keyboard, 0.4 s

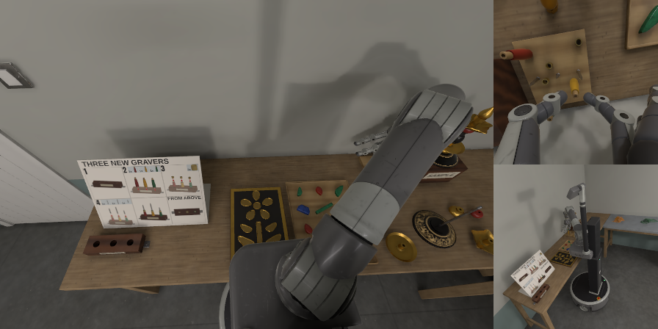R 616 723 573, -6 100 1, -98 -6 16, 29, tips 0 -28 176, 30 125 157, 0 25 178, -30 125 157. Base. Head -6 54. Camera 834, 0 81 58, 100 0 0

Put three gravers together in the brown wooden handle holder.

> f25
